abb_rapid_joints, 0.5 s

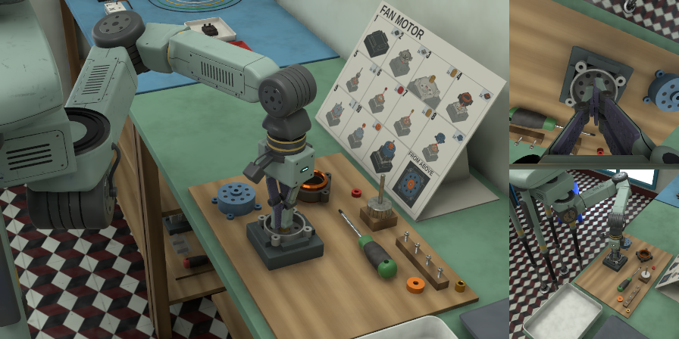R joints -68 101 78 132 74 92 95, 570 -1 73, 0 0 -100, -34 94 0, 0. Torso joints 602. Base. Camera 122 -944 864, 32 77 -55, 92 -38 0
MoveAbsJ [-67.8,101.1,77.5,131.9,73.5,91.6,94.8], vmax, fine, tool0;
g_MoveTo 0.0;
Set_torso [601.7];
Set_base [0.0,0.0,0.0];

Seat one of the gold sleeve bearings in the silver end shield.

MoveAbsJ [-67.9,103.8,71.8,129.1,67.7,94.9,95.2], vmax, fine, tool0;
g_MoveTo 0.3;
Set_torso [600.7];
Set_base [0.1,-0.1,0.0];
